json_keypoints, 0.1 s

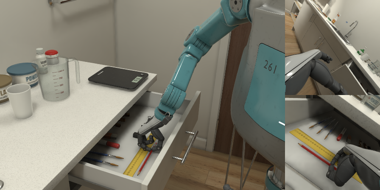R 305 -316 2, -6 29 -95, 69 -68 -25, 0, tips 18 36 106, 19 52 108, 7 44 65. L 322 53 129, 14 -98 -16, -95 -18 27, 96, tips 15 12 123, 21 -106 124, 4 -106 125. Camera 643 434 650, -33 -83 -46, -93 37 1
{"right": {"points": [312.2, -350.9, 116.0, 297.9, -309.0, 4.0, 311.6, -322.6, -1.0], "thumb": [17.9, 35.8, 106.3], "index": [19.3, 51.7, 108.2], "middle": [6.7, 44.4, 64.8]}, "left": {"points": [305.5, 170.0, 148.3, 267.6, 42.3, 145.1, 377.3, 63.1, 113.8], "thumb": [15.1, 11.9, 123.1], "index": [21.2, -105.6, 124.3], "middle": [4.1, -106.1, 125.3]}}

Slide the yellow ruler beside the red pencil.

{"right": {"points": [311.9, -350.6, 112.9, 297.4, -308.7, 1.0, 311.0, -322.4, -4.1], "thumb": [18.1, 38.2, 105.1], "index": [19.4, 49.2, 106.5], "middle": [6.6, 44.5, 66.7]}, "left": {"points": [305.6, 169.9, 148.2, 267.7, 42.2, 145.0, 377.4, 63.1, 113.7]}}
